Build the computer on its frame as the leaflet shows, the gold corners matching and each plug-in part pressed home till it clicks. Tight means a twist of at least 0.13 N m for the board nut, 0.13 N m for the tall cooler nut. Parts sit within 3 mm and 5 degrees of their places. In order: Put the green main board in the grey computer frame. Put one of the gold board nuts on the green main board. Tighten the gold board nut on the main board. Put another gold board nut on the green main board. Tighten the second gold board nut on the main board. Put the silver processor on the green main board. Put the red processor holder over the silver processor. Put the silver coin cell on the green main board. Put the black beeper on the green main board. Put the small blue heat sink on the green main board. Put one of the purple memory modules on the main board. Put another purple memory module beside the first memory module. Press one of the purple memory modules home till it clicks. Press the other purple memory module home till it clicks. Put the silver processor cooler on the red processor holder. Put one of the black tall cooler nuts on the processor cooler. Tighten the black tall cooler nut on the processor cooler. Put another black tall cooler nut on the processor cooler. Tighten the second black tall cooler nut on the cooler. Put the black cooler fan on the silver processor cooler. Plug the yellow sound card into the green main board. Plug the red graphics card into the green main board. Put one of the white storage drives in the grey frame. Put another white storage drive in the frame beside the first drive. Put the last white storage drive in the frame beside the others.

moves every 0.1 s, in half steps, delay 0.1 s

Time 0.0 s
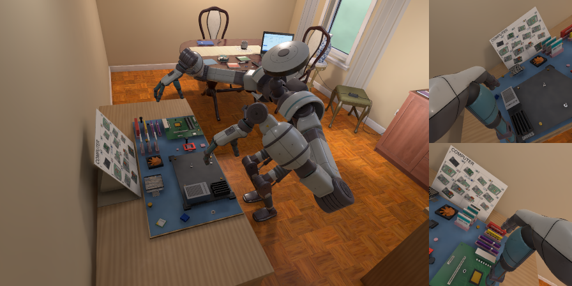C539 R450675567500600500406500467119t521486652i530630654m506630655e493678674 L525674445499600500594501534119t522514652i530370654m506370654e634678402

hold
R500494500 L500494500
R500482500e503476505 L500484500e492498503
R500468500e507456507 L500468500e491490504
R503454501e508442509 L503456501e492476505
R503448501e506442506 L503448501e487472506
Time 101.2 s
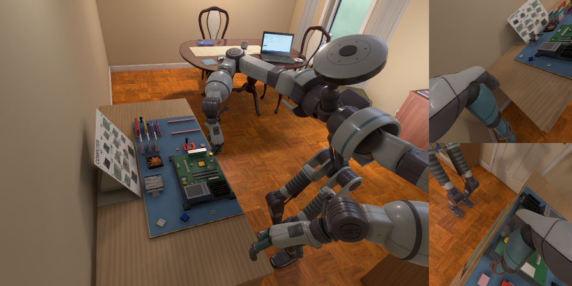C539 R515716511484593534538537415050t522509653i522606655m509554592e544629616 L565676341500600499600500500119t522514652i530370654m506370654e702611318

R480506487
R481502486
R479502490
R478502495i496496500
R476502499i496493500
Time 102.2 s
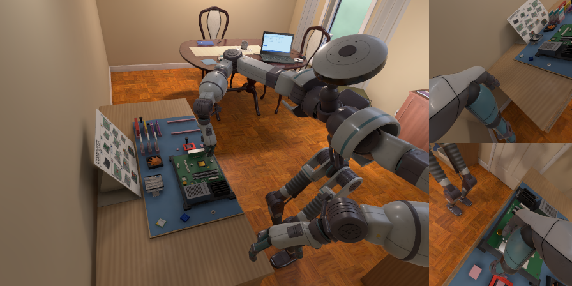C539 R507717509484593534538537415050t522509653i520606654m509554592e540629613 L565677341500600499600500500119t522514652i530370654m506370654e702612318

hold
hold
R493494493
R490490480i501496501
R518488469i501499501e483490480
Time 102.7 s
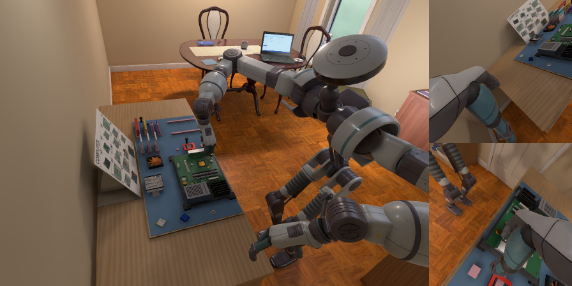C539 R506715507484593534538538415047t522509653i521600654m509554592e539629611 L565676341500600499600500500119t522514652i530370654m506370654e702612318

R554494470i501504501e493490493
R564498506i500505500
R546504546
R508508549
R480512527i500501500
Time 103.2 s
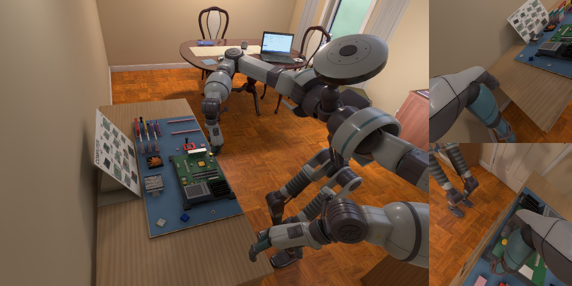C539 R516715510484593534538538415050t522509653i521605655m509554592e544629616 L565676341500600499600500499119t522514652i530370654m506370654e702611318

R472510501
R480504487
R481502486
R478500488
R474500493i496498499
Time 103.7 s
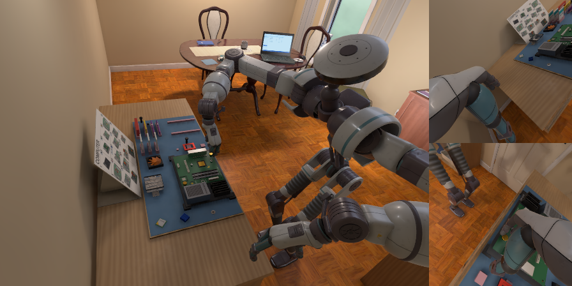C539 R513716509485593534540537416053t522510653i524611655m509554592e541629614 L565676341500600499600500500119t522514652i530370654m506370654e702611318

R475502497i496494499
R476502504i497490500
R477500505i499488500
R476494496i501488501
R484490482i501489501e481490479
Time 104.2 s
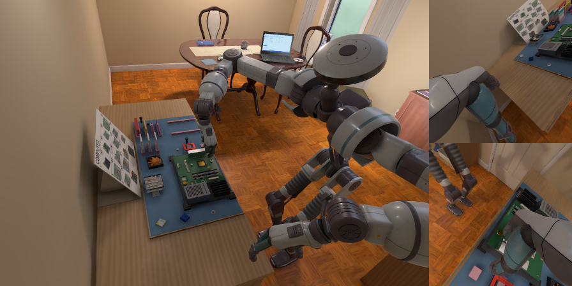C539 R507716508485593534538537415050t522509653i520605654m509554592e540629612 L565677341500600499600500500119t522514652i530370654m506370654e702611318

R518490469i501498501e483490480
R553492471i501504500e494490494
R564500506
R544498546
R511508550
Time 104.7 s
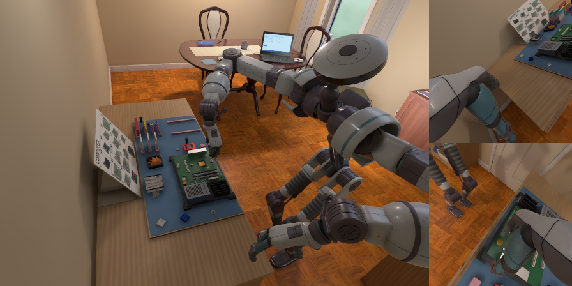C539 R516715507484592534538538416050t522509653i521605654m509554592e542628614 L565677340500600499600500500119t522514652i530370654m506370654e702611318

R480512527i500501500
R471510500
R480506487
R481502486
R478502488
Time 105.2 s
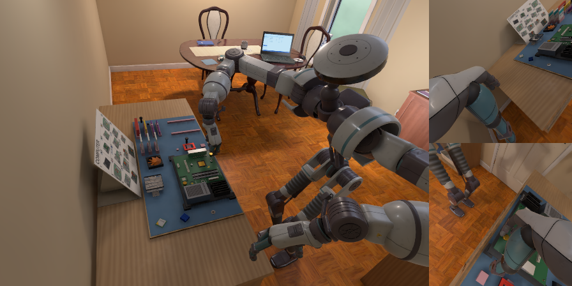C539 R513716509485593534540537416051t522510653i525607655m509554592e542629615 L565677341500600499600500500119t522514652i530370654m506370654e702611318

R474502493i496499500
R473502499i495495500
R476502504i496491501
R477500505i498489501
R478494495i500489501
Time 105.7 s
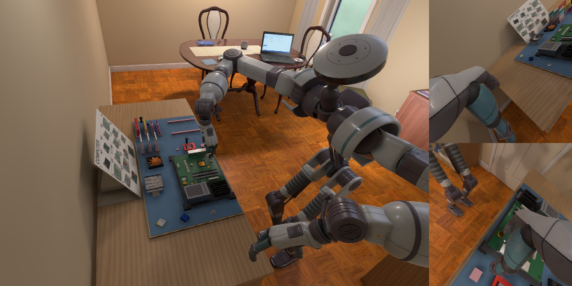C539 R508717508485593534538537415053t522509653i519611654m509554592e540629613 L565677340500600499600500500119t522514652i530370654m506370654e702611318

R484490482i501489500e481492479
R518490469i501498500e483490480
R551492469i501503500e493494493
R564500506e520504520
R544498546i500503500e546500549
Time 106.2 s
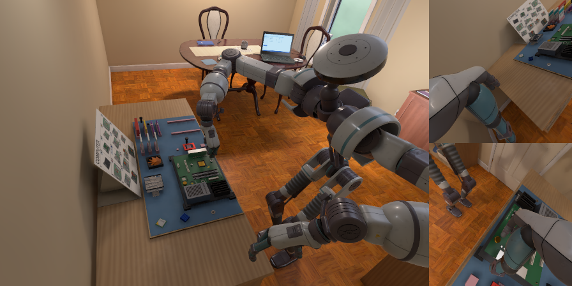C539 R514715504484592535538538416049t522509653i521605655m509554592e539628611 L564677340500600499600500500119t522514652i530370654m506370654e702611318

R509508551
R480514527i500501500
R471506500
R480506487
R481502486
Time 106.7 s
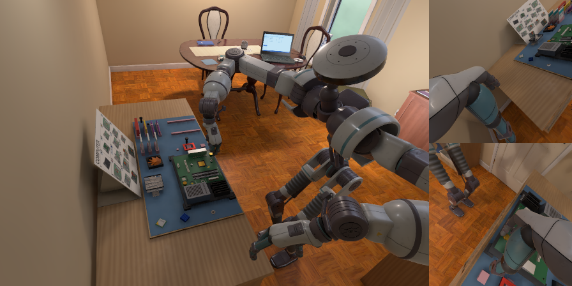C539 R514717510485593534539537416050t522509653i525607655m509554592e542629615 L565676341500600499600500500119t522514652i530370654m506370654e702612318

R478502488
R475502495i496496499
R474502500i496493500
R476502504i497490500
R481502507i499488500
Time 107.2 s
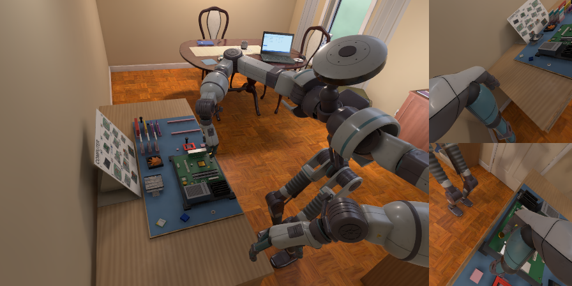C539 R509717508485593534539537416053t522509653i519612654m509554592e540629613 L565677340500600499600500500119t522514652i530370654m506370654e702612318

R488500508i501488500
Ri501489500
Ri501490501
hold
hold
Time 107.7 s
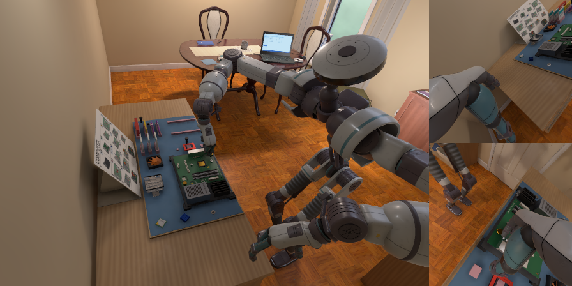C539 R507717509484593534537537415048t522509653i520602655m509554592e540629613 L564677341500600499600500500119t522514652i530370654m506370654e702612318

R492496491i501498500
R491490479i501500500
R520490468i501503500
R554494470i500505500
R563498505i500505500e518496517
